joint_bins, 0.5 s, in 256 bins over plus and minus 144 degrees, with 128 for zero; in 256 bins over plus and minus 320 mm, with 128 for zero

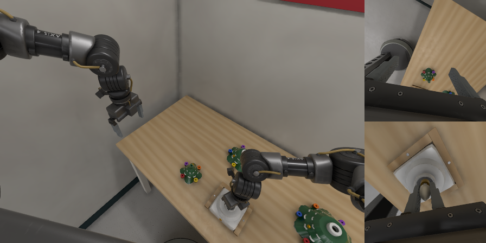R joints 63 23 -106 108 -72 -32 136, 363 -153 80, 0 0 -100, 61 -80 0, 20. L joints 114 38 -127 110 -64 11 49, 501 301 337, 0 0 -100, 94 -34 0, 110. Torso joints 938. Base. Camera 128 16 813, 66 13 -74, 19 -98 0

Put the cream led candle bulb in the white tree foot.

127 128 129 128 127 128 144 77 128 128 128 128 128 128 128 255 128 128 128 128
